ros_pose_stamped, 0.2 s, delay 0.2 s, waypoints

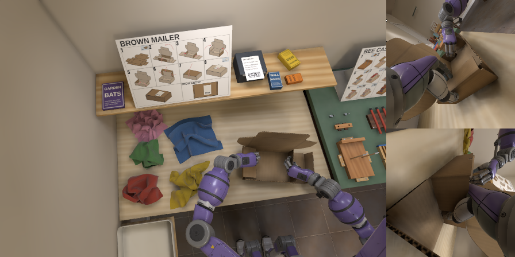R 528 -105 30, 77 -12 -63, 16 99 0, 0, tips 15 40 124, 21 53 126, 4 53 125, -12 52 122. L 563 120 74, 32 -22 -92, 13 97 -18, 45, tips 15 -17 125, 21 -76 125, 4 -77 125, -13 -77 122. Base. Camera 376 407 1216, 32 -3 -95, -13 -99 -1
right_pose: {position: {x: 0.5278, y: -0.1052, z: 0.0299}, orientation: {x: 0.072, y: 0.899, z: -0.034, w: 0.430}}
right_gripper: {position: 0.0000}
right_thumb: {thumb_x: 0.0149, thumb_y: 0.0399, thumb_z: 0.1242}
right_index: {index_x: 0.0206, index_y: 0.0534, index_z: 0.1257}
right_middle: {middle_x: 0.0039, middle_y: 0.0533, middle_z: 0.1253}
right_ring: {ring_x: -0.0121, ring_y: 0.0519, ring_z: 0.1225}
left_pose: {position: {x: 0.5625, y: 0.1199, z: 0.0744}, orientation: {x: 0.049, y: 0.979, z: -0.102, w: 0.167}}
left_gripper: {position: 0.0447}
left_thumb: {thumb_x: 0.0152, thumb_y: -0.0167, thumb_z: 0.1246}
left_index: {index_x: 0.0207, index_y: -0.0762, index_z: 0.1249}
left_middle: {middle_x: 0.0040, middle_y: -0.0767, middle_z: 0.1250}
left_ring: {ring_x: -0.0129, ring_y: -0.0771, ring_z: 0.1218}
base: {forward: 0.0000, left: 0.0000, turn_left: 0.000}

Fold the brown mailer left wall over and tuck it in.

right_pose: {position: {x: 0.5280, y: -0.1062, z: 0.0298}, orientation: {x: 0.071, y: 0.891, z: -0.036, w: 0.446}}
right_thumb: {thumb_x: 0.0186, thumb_y: 0.0534, thumb_z: 0.1194}
right_index: {index_x: 0.0203, index_y: 0.0449, index_z: 0.1226}
right_middle: {middle_x: 0.0042, middle_y: 0.0515, middle_z: 0.1243}
right_ring: {ring_x: -0.0120, ring_y: 0.0486, ring_z: 0.1208}
left_pose: {position: {x: 0.5627, y: 0.1203, z: 0.0739}, orientation: {x: 0.048, y: 0.979, z: -0.102, w: 0.167}}
left_gripper: {position: 0.0424}
left_thumb: {thumb_x: 0.0157, thumb_y: -0.0193, thumb_z: 0.1245}
left_index: {index_x: 0.0208, index_y: -0.0757, index_z: 0.1248}
left_middle: {middle_x: 0.0040, middle_y: -0.0768, middle_z: 0.1251}
left_ring: {ring_x: -0.0128, ring_y: -0.0772, ring_z: 0.1218}
base: {forward: -0.0001, left: 0.0000, turn_left: 0.000}
